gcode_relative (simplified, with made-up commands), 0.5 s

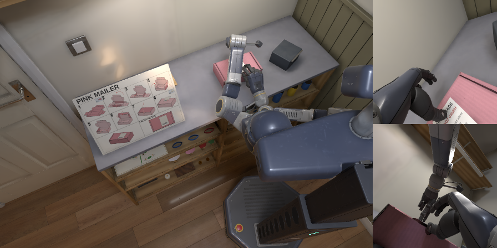R 579 155 928, 91 26 -31, 30 9 95, 22, tips 15 28 124, 24 65 125, 6 65 125, -10 40 66, -21 39 59. L 719 178 919, 9 -2 -100, -99 12 -10, 73, tips 15 -3 125, 23 -90 126, 6 -91 125, -10 -40 66, -22 -39 60. Base. Camera -254 442 1961, 47 1 -88, -5 -100 -4

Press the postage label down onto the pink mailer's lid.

T1 G91 G1 X-4.9 Y-1.7 Z0.1 A0.0 B0.0 C0.0 S21.3
T2 G91 G1 X0.0 Y0.0 Z0.0 A0.0 B0.0 C0.0 S58.3
